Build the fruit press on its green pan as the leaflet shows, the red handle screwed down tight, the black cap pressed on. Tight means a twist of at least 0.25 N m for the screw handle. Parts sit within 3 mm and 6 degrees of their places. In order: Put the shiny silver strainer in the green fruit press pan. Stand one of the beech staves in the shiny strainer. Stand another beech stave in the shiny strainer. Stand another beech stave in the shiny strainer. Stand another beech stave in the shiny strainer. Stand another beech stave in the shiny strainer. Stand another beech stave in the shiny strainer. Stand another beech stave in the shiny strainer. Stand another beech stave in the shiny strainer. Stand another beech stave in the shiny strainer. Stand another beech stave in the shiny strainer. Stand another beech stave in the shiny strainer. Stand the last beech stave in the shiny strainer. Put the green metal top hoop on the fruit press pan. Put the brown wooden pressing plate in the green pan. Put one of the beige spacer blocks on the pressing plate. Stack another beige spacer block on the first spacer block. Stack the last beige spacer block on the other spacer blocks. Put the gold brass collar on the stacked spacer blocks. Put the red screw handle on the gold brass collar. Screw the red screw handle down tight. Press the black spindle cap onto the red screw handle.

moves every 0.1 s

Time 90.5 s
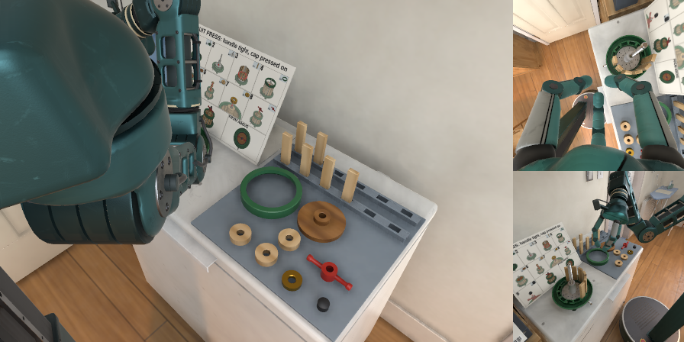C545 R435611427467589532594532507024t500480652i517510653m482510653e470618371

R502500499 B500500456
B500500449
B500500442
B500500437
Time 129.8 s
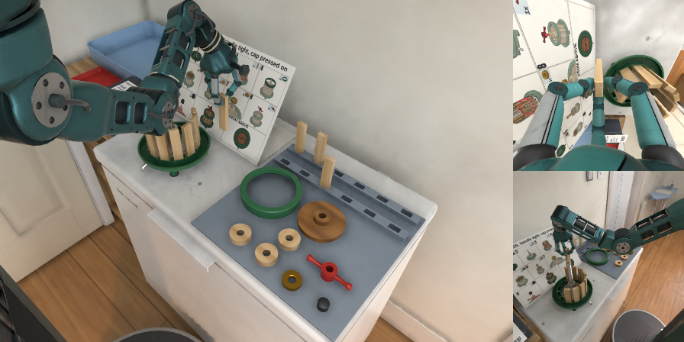C545 R476654471501600498405500468009t500487651i513507651m491505651e447617405

R453505525
R460506517501499499500
R467506510
R477506503
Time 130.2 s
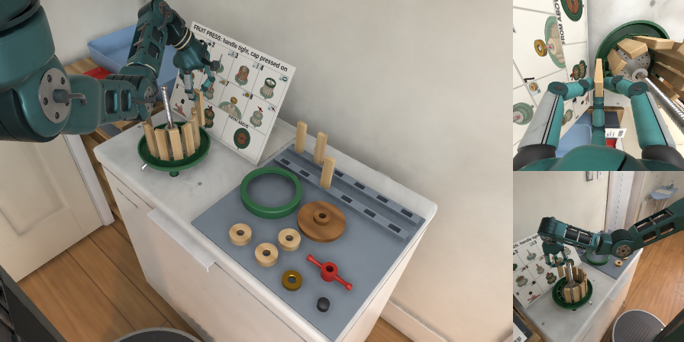C545 R458656479502600499406501467009t500487651i513507651m491505651e437613409

R485505499
R492504498
R495502498
hold
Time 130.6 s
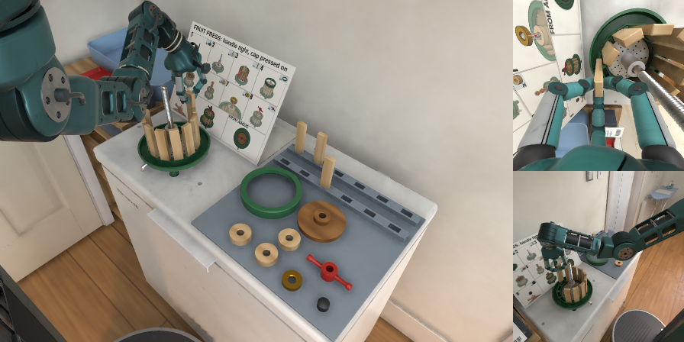C545 R454658479502600499406501467009t500487651i513507651m491505651e435614409

hold
hold
hold
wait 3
R499502496500501500500m506497497
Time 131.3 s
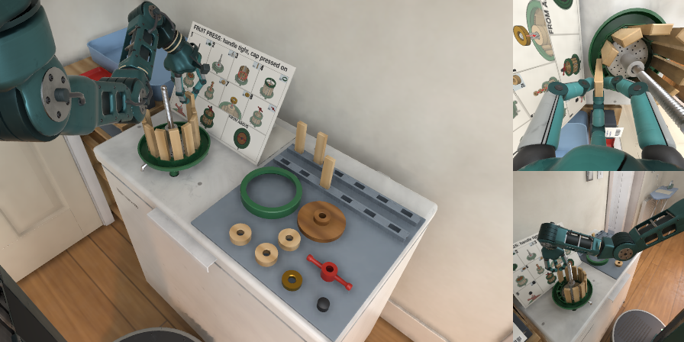C545 R454658479501600499406501467009t500487651i513507651m491505651e435614409

R498505492
R498508493500501500500
R500509498
R500511500
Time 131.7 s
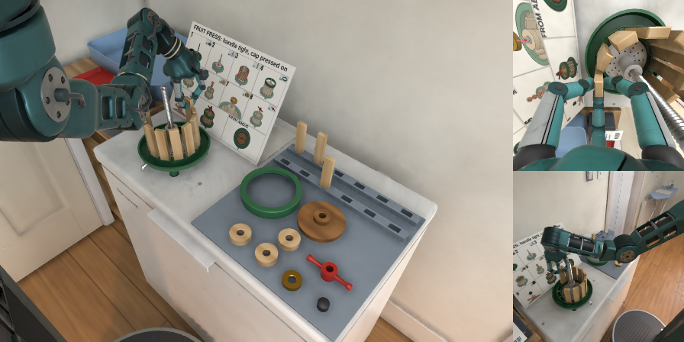C545 R453661476501600499405501468009t500487651i512507651m491505651e435617407

R499511501
R498511501
R498509501
R498506500
